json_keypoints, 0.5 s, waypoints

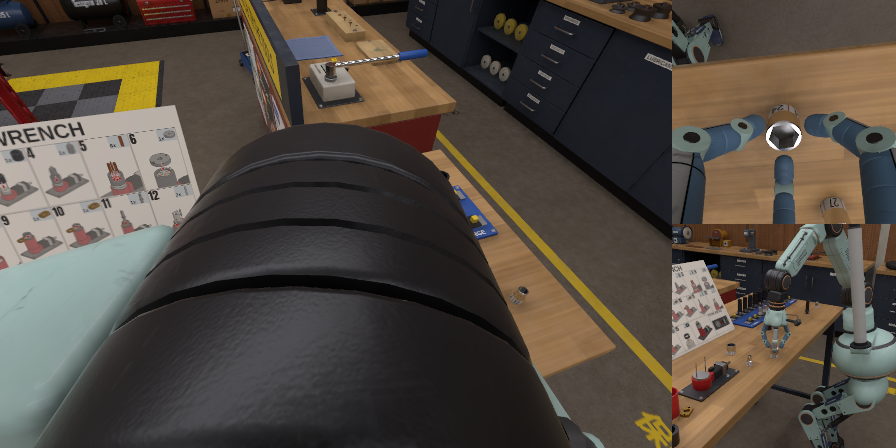R 162 467 37, 0 1 -100, 59 81 1, 39, tips 0 -27 146, 24 14 146, -24 14 146. Base. Camera 52 185 565, 62 -21 -75, -32 -95 0
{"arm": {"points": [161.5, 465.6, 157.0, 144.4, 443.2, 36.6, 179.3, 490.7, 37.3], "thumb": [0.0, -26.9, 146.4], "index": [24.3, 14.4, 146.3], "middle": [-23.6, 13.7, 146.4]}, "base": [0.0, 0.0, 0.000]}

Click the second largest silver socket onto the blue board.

{"arm": {"points": [162.5, 467.2, 141.7, 148.7, 448.7, 21.7, 176.4, 486.3, 21.8], "thumb": [0.0, -21.8, 146.1], "index": [19.2, 10.9, 146.2], "middle": [-17.9, 10.3, 146.7]}, "base": [0.0, 0.2, 0.000]}
